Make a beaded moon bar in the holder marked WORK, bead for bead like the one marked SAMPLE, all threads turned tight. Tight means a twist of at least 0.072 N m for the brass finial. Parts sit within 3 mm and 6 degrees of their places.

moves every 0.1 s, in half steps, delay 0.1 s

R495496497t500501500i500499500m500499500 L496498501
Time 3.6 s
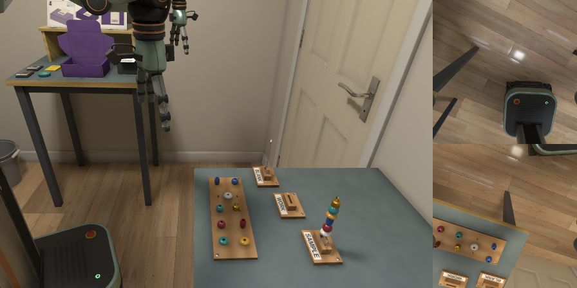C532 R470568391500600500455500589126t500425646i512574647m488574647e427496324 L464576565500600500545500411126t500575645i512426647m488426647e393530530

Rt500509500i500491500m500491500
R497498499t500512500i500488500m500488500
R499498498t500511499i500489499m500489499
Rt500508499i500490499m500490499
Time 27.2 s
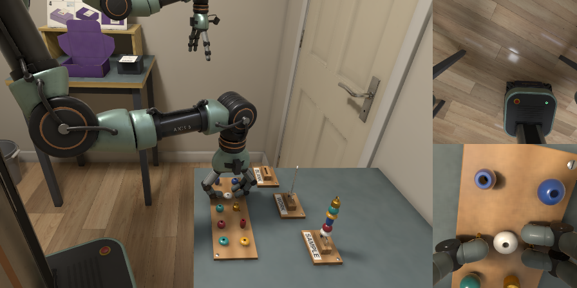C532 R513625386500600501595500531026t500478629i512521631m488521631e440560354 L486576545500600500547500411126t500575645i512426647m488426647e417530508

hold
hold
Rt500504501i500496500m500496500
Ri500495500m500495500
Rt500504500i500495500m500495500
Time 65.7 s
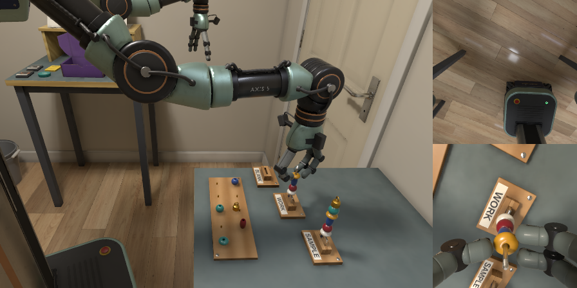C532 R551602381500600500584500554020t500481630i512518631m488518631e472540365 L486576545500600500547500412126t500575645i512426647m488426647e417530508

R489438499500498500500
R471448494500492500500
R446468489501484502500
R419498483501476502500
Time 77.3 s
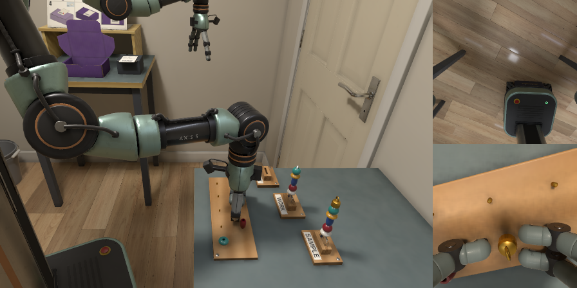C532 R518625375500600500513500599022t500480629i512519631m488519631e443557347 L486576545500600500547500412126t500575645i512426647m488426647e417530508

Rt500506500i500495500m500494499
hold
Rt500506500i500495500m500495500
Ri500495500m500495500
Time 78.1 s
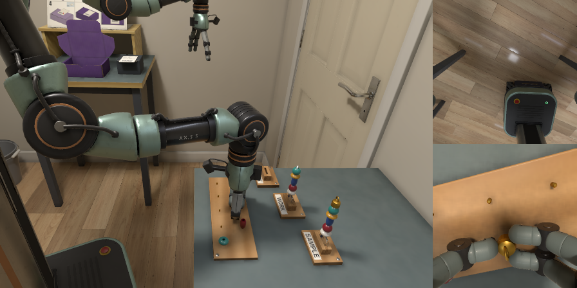C532 R517625375500600500513500599008t500486630i512511631m488510631e443557347 L486576545500600500547500412126t500575645i512426647m488426647e417530508

Rt500505497i500498498m500498498
Ri500497498
Rt500505498i500495498m500496499
R498498501m500496498
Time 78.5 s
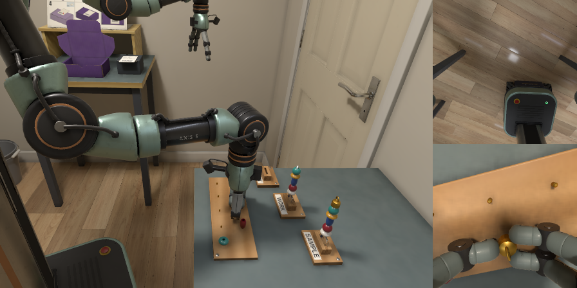C532 R517625375500600500513500599007t500487629i512511631m488510630e443557347 L486576545500600500547500412126t500575645i512426647m488426647e417530508

hold
Rm500496498
hold
R497494499
R497484499500498500500
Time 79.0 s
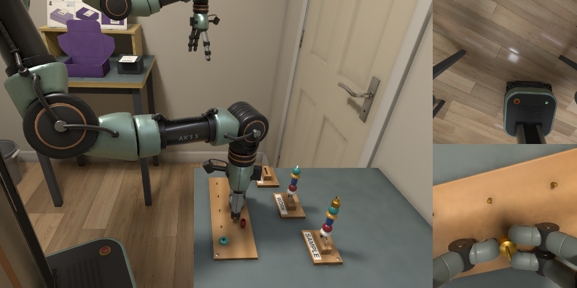C532 R518625375500600500513500599006t500487629i512511631m488510630e443557347 L486576545500600500547500412126t500575645i512426647m488426647e417530508

R498470501500488500500
R500454500500468500500
R509438503500444500500
R528422508500422500500
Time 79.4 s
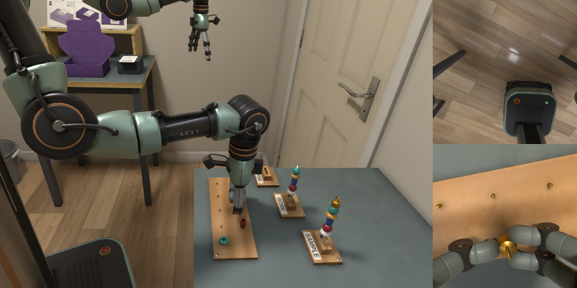C532 R518620375500600500503500600006t500487629i512511631m488510630e444556345 L486576545500600500547500412126t500575645i512426647m488426647e417530508

R546414513500410500500
R555414515500406500500
R558418518500404500500
R558426518500406500500
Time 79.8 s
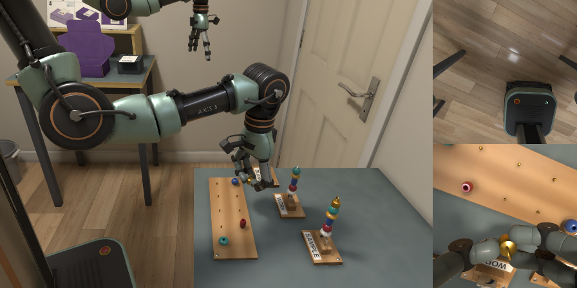C532 R526604377500600500446500584006t500487629i512511631m488510630e452552347 L486576545500600500547500412126t500575645i512426647m488426647e417530508

R560440519500410500500
R560464517500422500500
R560484517499430498500
R560496517499436498500i500495496
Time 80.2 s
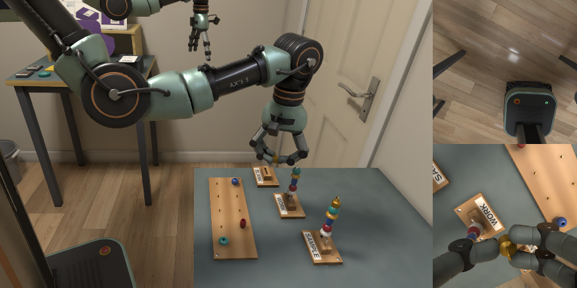C532 R539592380499600500407499537006t500487629i512511631m488510630e464546356 L486576545500600500547500412126t500575645i512426647m488426647e417530508

R548500514499448498500
R533500511499464498500
R516500505499480498500
hold
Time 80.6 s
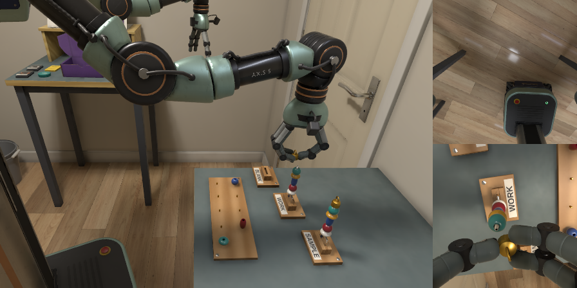C532 R550592383500600500400500501006t500487629i512511631m488510630e472540364 L487576545500600500547500411126t500575645i512426647m488426647e417530508

hold
hold
hold
R497500499
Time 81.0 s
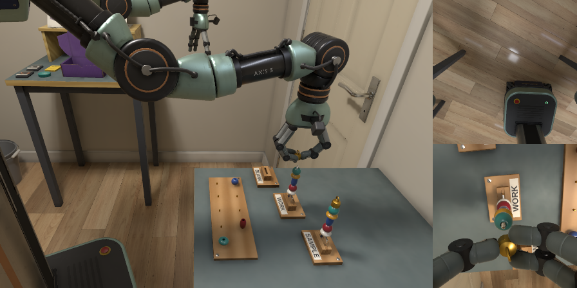C532 R550592383500600500400500497006t500487629i512511630m488510630e473539365 L486576545500600500547500411126t500575645i512426647m488426647e416530508

R499502496
R500504492
R500504492502500499500
R499506490
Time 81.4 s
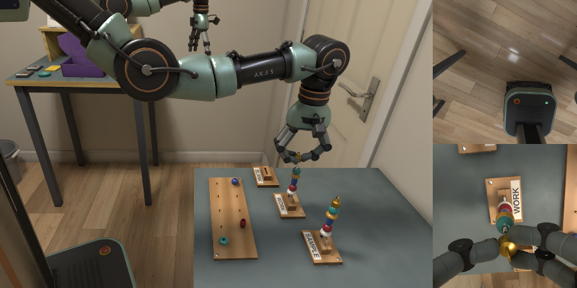C532 R551594382500600500400500497006t500487629i512511630m488510630e473539365 L486576545500600500547500412126t500575645i512426647m488426647e417530508

R498506492
R499504496
R497504499
R498502501
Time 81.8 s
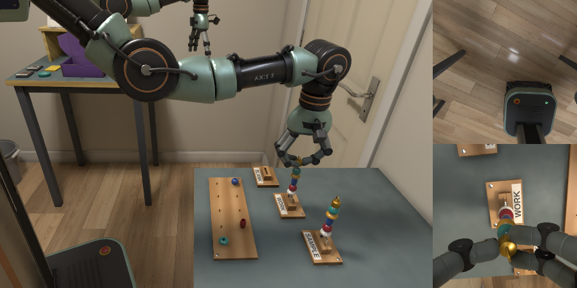C532 R551595381500600500400500497006t500487629i512511630m488510630e473539364 L486576545500600500547500412126t500575645i512426647m488426647e417530508

R496504501
R496502501
R496502499
hold
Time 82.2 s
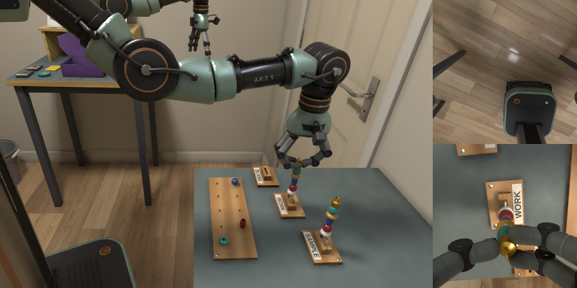C532 R551596381500600500400500497007t500487629i512511630m488510630e473539364 L486576545500600500547500412126t500575645i512426647m488426647e417530508

R497500499
R497496499
hold
hold
hold
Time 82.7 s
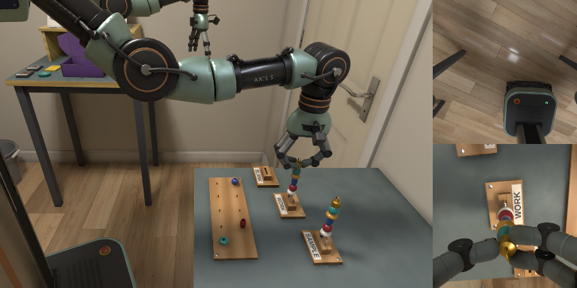C532 R551596381500600500400500497007t500487629i512511630m488510630e473539364 L486576545500600500547500412126t500575645i512426647m488426647e417530508

R496498501
hold
R496498501500512500500t500506497i500493496m500494497
R496498499500538500500t500507496i500491495m500493496
R496498499500568500500
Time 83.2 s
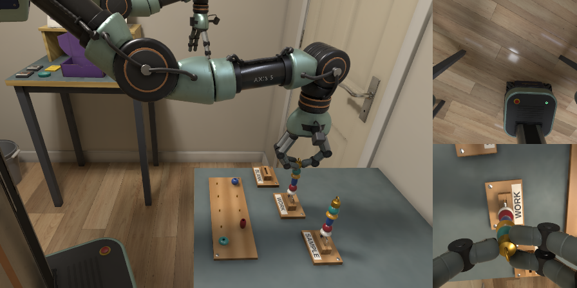C532 R551596381500600500400500500007t500487629i512511630m488510630e473539364 L486576545500600500547500412126t500575645i512426647m488426647e417530508

R497496497500594500500
R497496497500608500500
R496498499500616500500
R496498499498618501500
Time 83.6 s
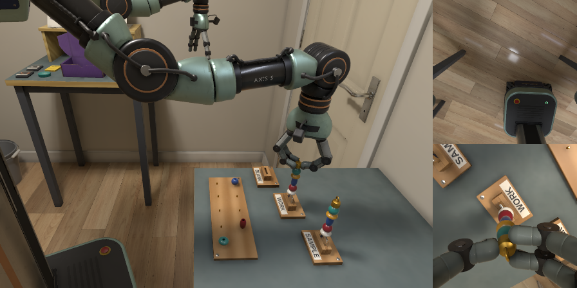C532 R551596381500600500424500565006t500487629i512511630m488510630e472539364 L486576545500600500547500412126t500575645i512426647m488426647e417530508

R496498499498618501500
R496496499500614500500
R496498499499616498500
R496498499500616500500
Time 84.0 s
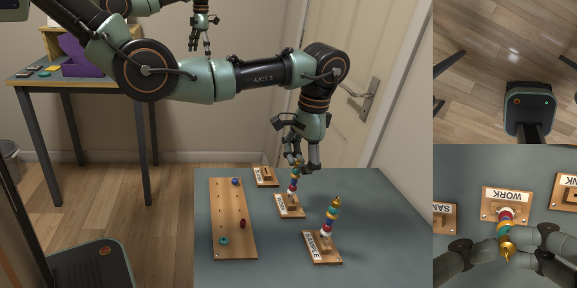C532 R551596381500600500486500599006t500487629i512511630m488510630e472539364 L486576545500600500547500412126t500575645i512426647m488426647e417530508

R494496500500616500500
R494496500500616500500
R496498501500616500500
R496498501500616500500
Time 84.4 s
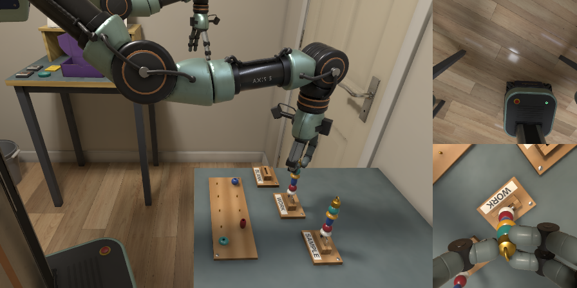C532 R550596381500600500564500577006t500487629i512511630m488510630e472540364 L486576545500600500547500412126t500575645i512426647m488426647e417530508

R496498501500618500500
R494498502498618501500
R496496501498618501500
R497496503500614500500
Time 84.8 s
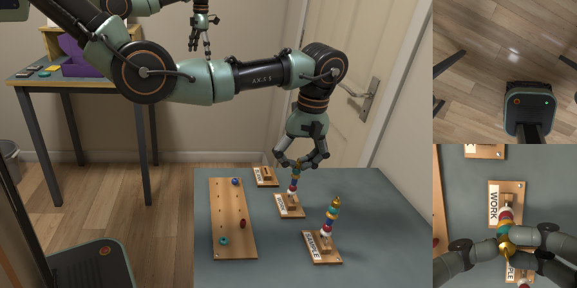C532 R550597381500600500600500494006t500487629i512511630m488510630e472540364 L486576545500600500547500412126t500575645i512426647m488426647e417530508

R499498503500614500500
R496498501500616500500
R496496501500616500500
R496496501500616500500
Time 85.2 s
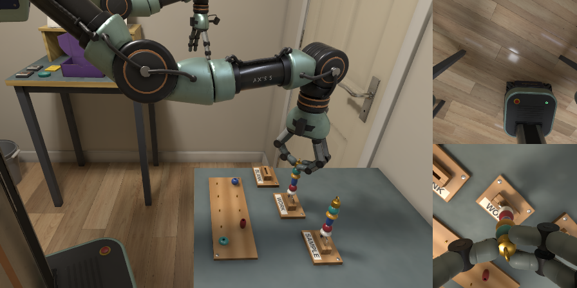C532 R550597381500600500564500423006t500487629i512511630m488510630e472540364 L486576545500600500547500411126t500575645i512426647m488426647e417530508

R498498501500618500500
R498498501500618500500
R498498501500616500500
R498498501500616500500
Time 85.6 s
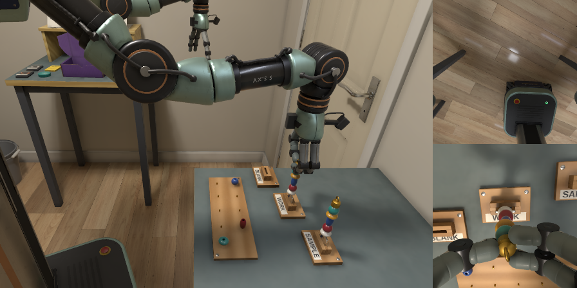C532 R551597381500600500497500400006t500487629i512511630m488510630e472540364 L486576545500600500547500412126t500575645i512426647m488426647e417530508

R500498500500618500500
R500498500500610500500
R497498499500592500500
R496498499500566500500t500504498i500495498m500496498
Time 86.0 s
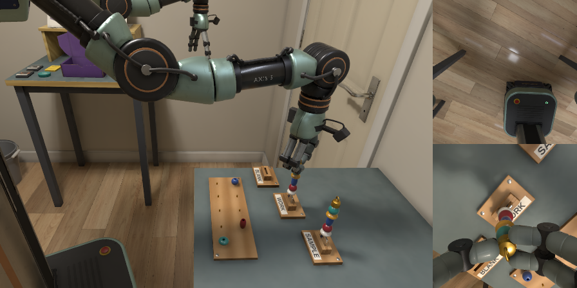C532 R551597381500600500426500433006t500487629i512511630m488510630e473539365 L486576545500600500547500412126t500575645i512426647m488426647e417530508

R496498499500534500500t500501500i500499500m500499500
Rt500499500i500501500m500501500
Rt500497500i500503500m500503500
Rt500496500i500504500m500504500
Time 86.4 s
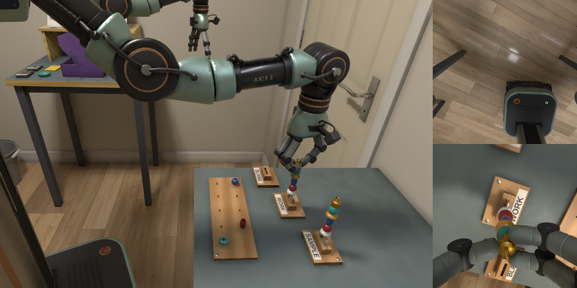C532 R551597381500600500409500458008t500486629i512512631m488510631e473539365 L486576545500600500547500412126t500575645i512426647m488426647e417530508

Ri500504500
R497496499m500503500
Rm500503500
hold
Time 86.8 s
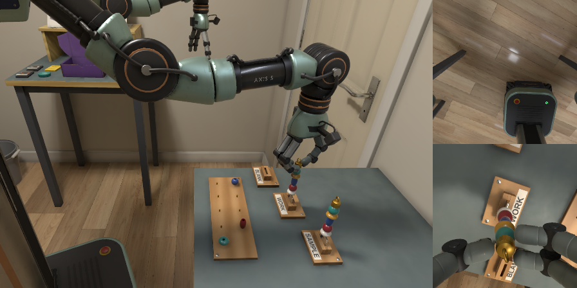C532 R551597381500600500409500458016t500483629i512516631m488515631e473539365 L486576545500600500547500412126t500575645i512426647m488426647e417530508

hold
R496496501499488498500
R496492501499462498500
R496492501500430500500
R496494501500406500500
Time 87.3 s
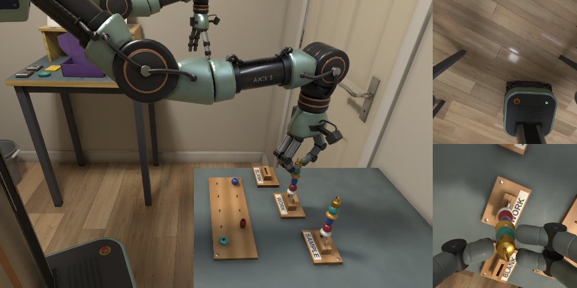C532 R551596381500600500415500448017t500482629i512516631m488516631e472540364 L486576545500600500547500412126t500575645i512426647m488426647e417530508

R496496501500390500500
R494498502500384500500
R496498501500384500500
R496498499500384500500
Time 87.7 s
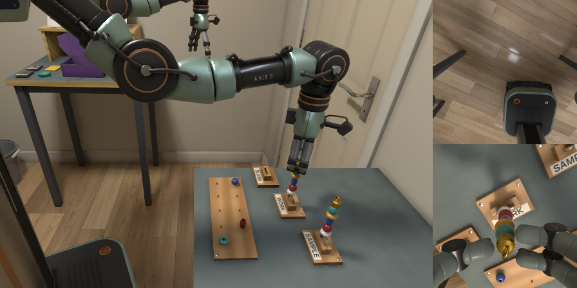C532 R551596381500600500472500404017t500482629i512516631m488516631e472539365 L486576545500600500547500412126t500575645i512426647m488426647e417530508

R496496499500386500500
R494496500500384500500
R496496499502384499500
R496498499502382499500
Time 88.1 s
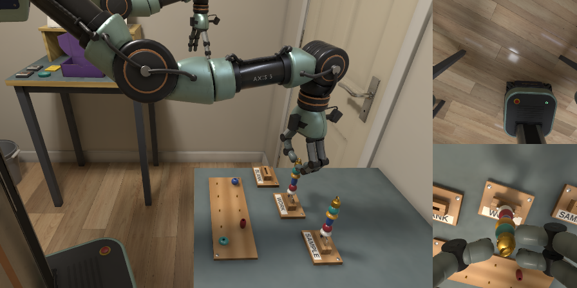C532 R550596381500600500551500414017t500482629i512516631m488516631e472540364 L486576545500600500547500412126t500575645i512426647m488426647e417530508

R497496497500384500500
R495496497500384500500
R497496499500384500500
R497498499500382500500
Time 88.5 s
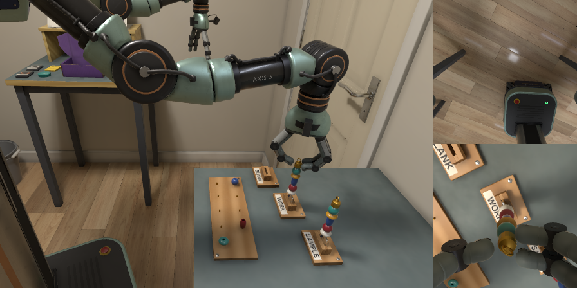C532 R550596381500600500598500480017t500482629i512516631m488516631e472540364 L486576545500600500547500412126t500575645i512426647m488426647e417530508

R497498499500384500500
R497498499502384499500
R497496499502384499500
R497496499499384498500
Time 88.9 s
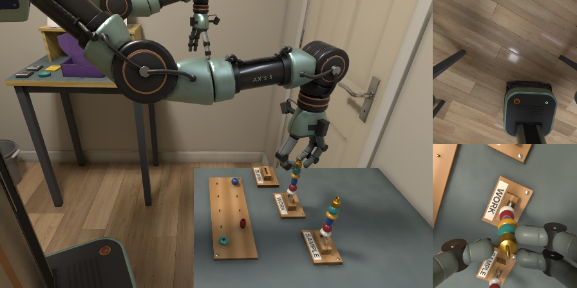C532 R550596381500600500580500560017t500482629i512516631m488516631e472540364 L486576545500600500547500412126t500575645i512426647m488426647e417530508

R497496499499384498500
R498498501500386500500
R500498500500384500500
R500498500500384500500
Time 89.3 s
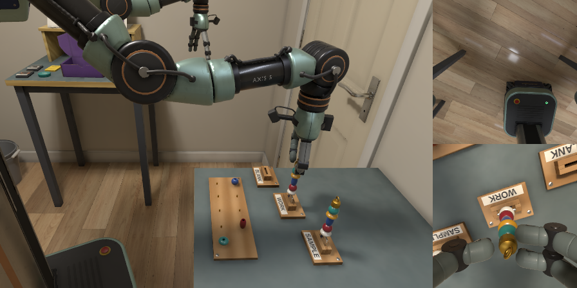C532 R550596381500600500510500600017t500482629i512516631m488516631e472540364 L486576545500600500547500412126t500575645i512426647m488426647e417530508

R498496501500386500500
R496496501500386500500
R496498501500384500500
R498498501500382500500
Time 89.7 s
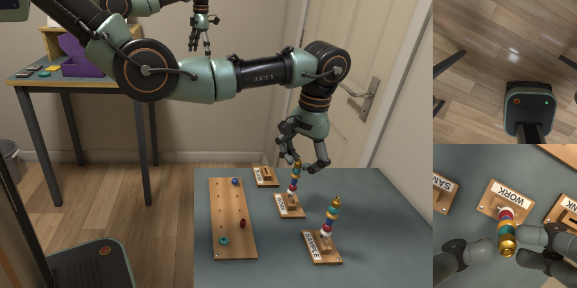C532 R551596381500600500434500575017t500482629i512516631m488516631e473539364 L486576545500600500547500412126t500575645i512426647m488426647e417530508

R498498501499390498500t500506500i500495500m500495500
R497496503499408498500
R496498501500436500500i500495500m500495500
R496496501500468500500t500503500i500495500m500495500
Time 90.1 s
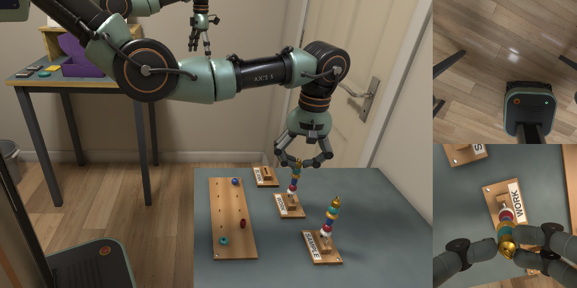C532 R551596381500600500400500503009t500487629i512512631m488513631e473539364 L486576545500600500547500412126t500575645i512426647m488426647e417530508

Rt500498500i500495500m500500499
Rt500500499i500499499m500498499
Rt500504497i500498498m500496497
Rt500507496i500498497m500495497
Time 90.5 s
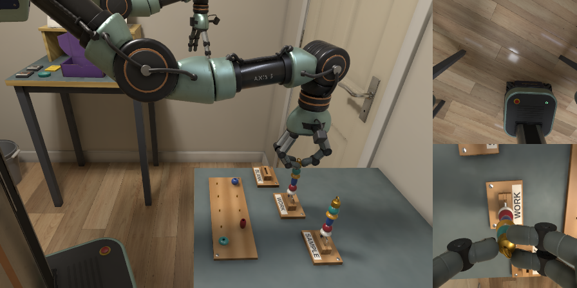C532 R551596381500600500400500494007t500486629i512510631m488511631e473539364 L486576545500600500547500412126t500575645i512426647m488426647e417530508

hold
Ri500497499m500494498
R496498499m500494497
hold
Rm500493497
hold
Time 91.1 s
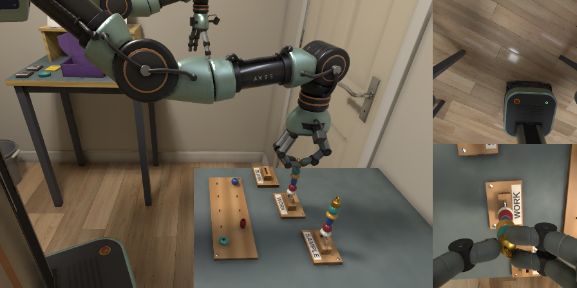C532 R551596381500600500400500495006t500488629i512509630m488512631e472539364 L486576545500600500547500412126t500575645i512426647m488426647e417530508

R498498501500504500500
R498498501500526500500
R496498499500552500500
R496498499500582500500
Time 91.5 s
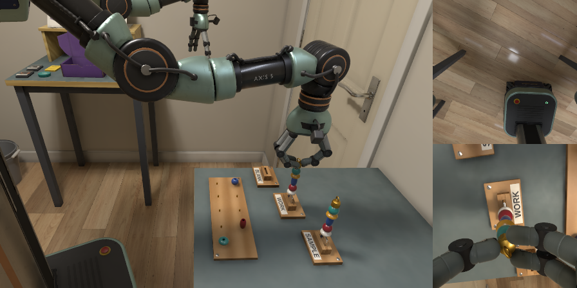C532 R551596381500600500400500507006t500488629i512509630m488511631e473539364 L486576545500600500547500412126t500575645i512426647m488426647e417530508

R496498499500604500500
R497498499500614500500t500506497
R497498497500616500500t500507496i500496498m500492496
R495498497500618500500t500508496i500495498
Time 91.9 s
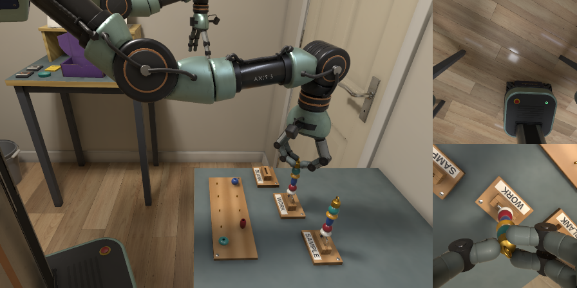C532 R551596381500600500438500578006t500488629i512509630m488511631e473539364 L486576545500600500547500412126t500575645i512426647m488426647e417530508

R496498499499618498500t500509495i500495497m500491495
R496498499500618500500i500494497
R496498499500618500500
R496498499500616500500
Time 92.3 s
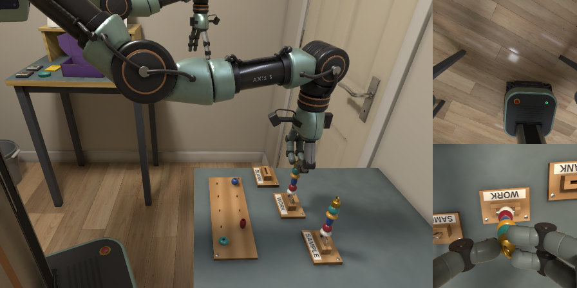C532 R550596381500600500505500600006t500488629i512509630m488511631e472540364 L486576545500600500547500412126t500575645i512426647m488426647e417530508

R496500501498618501500
R494500502500614500500
R494498502500618500500
R496498499500616500500
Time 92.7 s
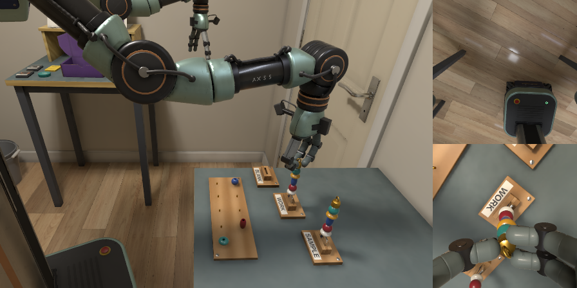C532 R550596381500600500577500564006t500488629i512509630m488511631e472540364 L486576545500600500547500412126t500575645i512426647m488426647e417530508

R496500501500618500500
R496500501500620500500
R496498501500618500500
R498498501500618500500
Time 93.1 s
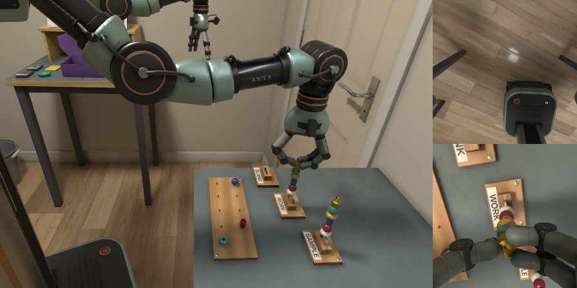C532 R550596381500600500599500485006t500488629i512509630m488511631e472540364 L486576545500600500547500412126t500575645i512426647m488426647e417530508

R498500501500616500500
R498500501500616500500
R498500501500616500500
R498500501500616500500
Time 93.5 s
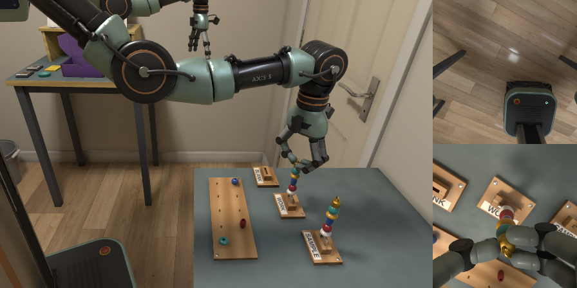C532 R550596381500600500547500412006t500488629i512509630m488511631e472540364 L486576545500600500547500412126t500575645i512426647m488426647e417530508

R498500501500616500500
R498500501500618500500
R498500501500618500500
R498500501500616500500
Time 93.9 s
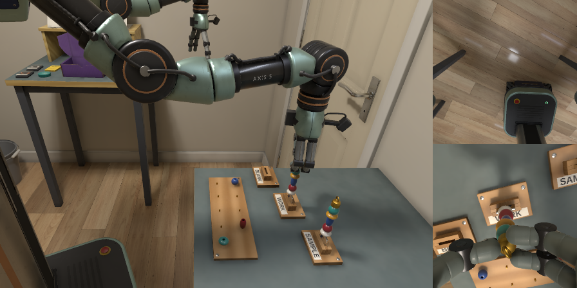C532 R551596382500600500476500403006t500488629i512509630m488512631e472540364 L486576545500600500547500412126t500575645i512426647m488426647e417530508

R497500499500614500500
R497500499500600500500
R497500499500578500500t500507496i500496498m500492495
R498500501500548500500t500503499i500498500m500497499
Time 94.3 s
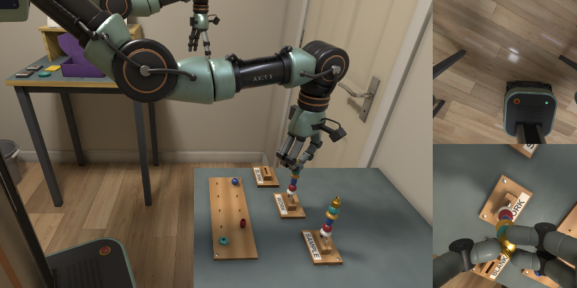C532 R551596381500600500416500445006t500488629i512509630m488512631e472540364 L486576545500600500547500411126t500575645i512426647m488426647e417530508

Rt500499500i500501500m500501500
Rt500498500i500502500m500502500
R496500499500500500500t500496500i500504500m500504500
Rt500495500i500505500m500505500
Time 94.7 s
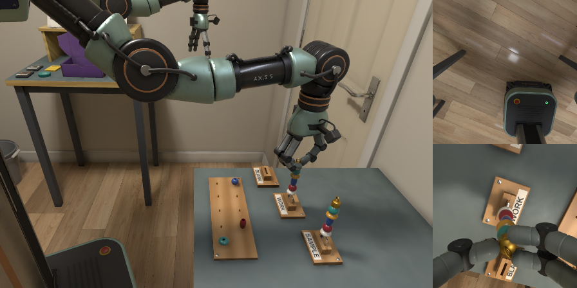C532 R551596381500600500409500458008t500486629i512510630m488513631e473539365 L486576545500600500547500412126t500575645i512426647m488426647e417530508

hold
Rt500498500i500504500
R496496501500496500500
R496496501500474500500
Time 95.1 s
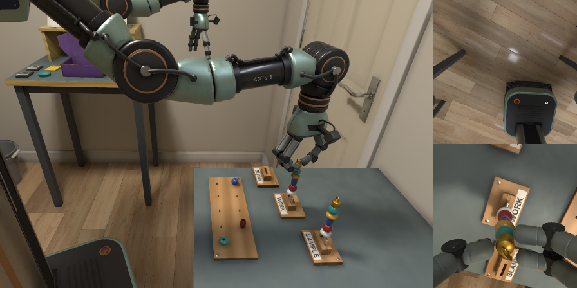C532 R551596381500600500409500458017t500482629i512516630m488517631e472540364 L486576545500600500547500412126t500575645i512426647m488426647e417530508

R496498501500448500500
R496498501500418500500
R496498501500396500500
R496498501500386500500
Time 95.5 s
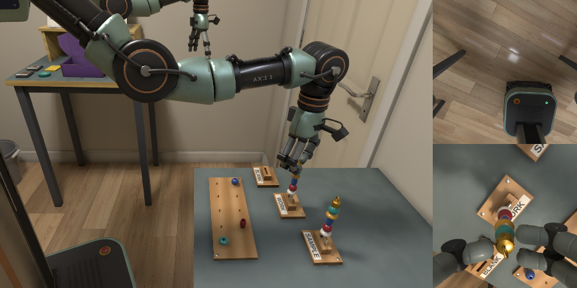C532 R551596381500600500444500417018t500482629i512517630m488517631e472540365 L486576545500600500547500412126t500575645i512426647m488426647e417530508

R496498501502384499500
R494498502502384499500
R494496500500384500500
R496496499500384500500
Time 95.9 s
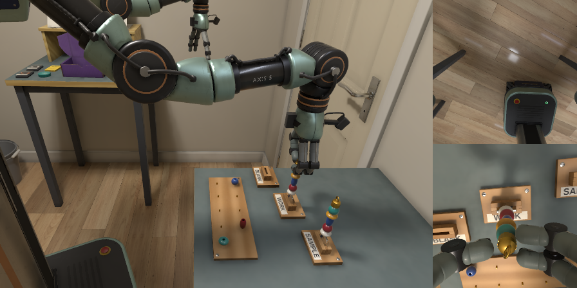C532 R550596382500600500513500401018t500482629i512517630m488517631e472540364 L486576545500600500547500412126t500575645i512426647m488426647e417530508

R496496499500384500500
R496498499500384500500
R495498497499382498500
R497498499502382499500
